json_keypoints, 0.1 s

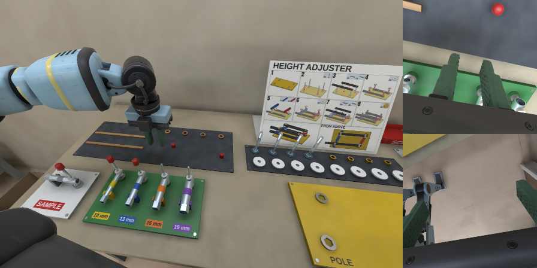R 322 -500 1097, 0 0 -100, 0 -100 0, 110. L 501 269 894, -1 0 -100, 19 -98 0, 27. Base. Head 18 43. Camera 215 26 1245, 70 23 -68, 31 -95 0
{"right": {"points": [322.3, -500.1, 1217.4, 322.6, -435.2, 1097.4, 322.3, -565.2, 1097.5]}, "left": {"points": [502.0, 268.6, 1014.0, 505.6, 245.3, 894.0, 496.5, 291.8, 894.0]}, "base": [0.0, 0.0, 0.000], "head": [0.318, 0.745]}

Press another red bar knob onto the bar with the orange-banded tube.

{"right": {"points": [322.2, -500.2, 1217.7, 322.4, -435.3, 1097.7, 322.2, -565.3, 1097.7]}, "left": {"points": [538.3, 260.3, 986.5, 542.6, 237.0, 866.5, 533.6, 283.5, 866.4]}, "base": [-0.1, 0.1, 0.000], "head": [0.316, 0.745]}
